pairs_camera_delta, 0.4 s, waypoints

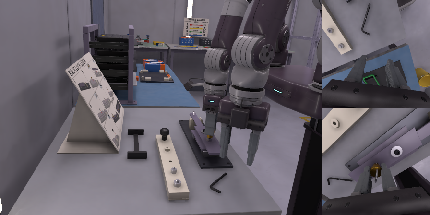R 158 70 880, -4 95 31, 34 -28 90, 26. L 167 103 604, -5 95 31, 88 19 -44, 48. Base. Camera 419, 5 -95 -31

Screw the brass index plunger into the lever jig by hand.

R: position x=+1 y=+0 z=+0 rotation rx=-1.8 ry=+49.7 rz=+16.4 grip=-25 | L: position x=+0 y=+0 z=+0
